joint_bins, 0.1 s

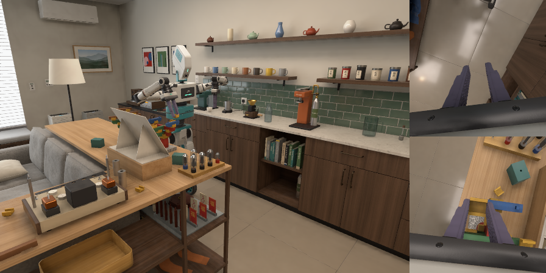R joints 94 85 -66 89 -93 94 7, 468 -549 278, 41 -1 -91, -5 -100 0, 33. L joints 111 38 -88 114 -69 97 -81, 371 130 239, 0 0 -100, -36 93 0, 32. Torso joints 407. Base. Camera 1711 -1939 661, -55 78 -28, 82 58 0

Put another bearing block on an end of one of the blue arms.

127 127 127 127 128 126 128 42 128 128 128 128 128 128 128 63 128 128 128 128
